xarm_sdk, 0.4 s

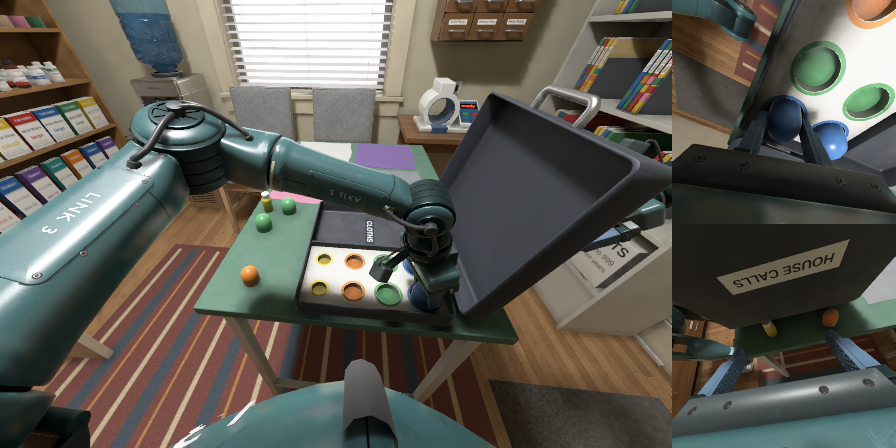R 479 -358 138, 1 77 -63, 100 -1 0, 110. L 381 -140 41, 7 -26 -96, 96 29 -1, 44. Base. Head 6 40. Camera 114 8 420, 76 7 -65, 10 -100 0
right.set_servo_cartesian([479.3, -357.7, 137.9, -179.7, -50.8, 89.2])
right.set_gripper_position(850)
left.set_servo_cartesian([381.3, -140.4, 40.9, -179.6, 15.4, 106.7])
left.set_gripper_position(340)
base.move(0.0, 0.0, 0.0)
head.move(5.6, 40.2)

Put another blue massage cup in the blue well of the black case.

left.set_servo_cartesian([381.4, -140.4, 37.2, -179.6, 15.4, 106.7])
left.set_gripper_position(333)
base.move(-0.2, 0.1, 0.0)
